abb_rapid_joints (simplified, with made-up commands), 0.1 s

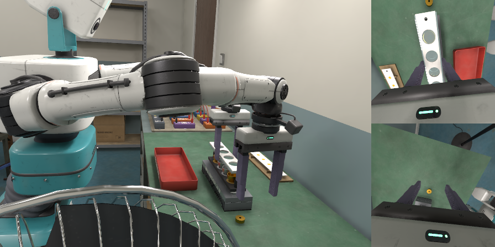R joints 107 34 -110 75 -74 84 -58, 559 -231 145, 0 0 -100, -99 -10 0, 82. L joints 100 7 -105 56 106 -84 -43, 576 58 125, 0 0 -100, -100 0 0, 55. Torso joints 352. Base. Camera 250 -810 483, 19 95 -26, 98 -18 5
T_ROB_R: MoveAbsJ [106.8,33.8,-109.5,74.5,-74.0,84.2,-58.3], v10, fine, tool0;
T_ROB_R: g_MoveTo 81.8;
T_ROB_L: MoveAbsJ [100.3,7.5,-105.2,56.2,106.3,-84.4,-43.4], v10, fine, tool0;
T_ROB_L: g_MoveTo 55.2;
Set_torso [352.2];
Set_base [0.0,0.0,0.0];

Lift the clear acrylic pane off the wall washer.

T_ROB_R: MoveAbsJ [106.9,33.8,-109.5,74.6,-74.0,84.2,-58.2], v10, fine, tool0;
T_ROB_L: MoveAbsJ [102.7,9.7,-104.4,60.7,107.1,-85.7,-41.2], v200, fine, tool0;
T_ROB_L: g_MoveTo 49.2;
Set_base [-0.1,0.0,0.0];
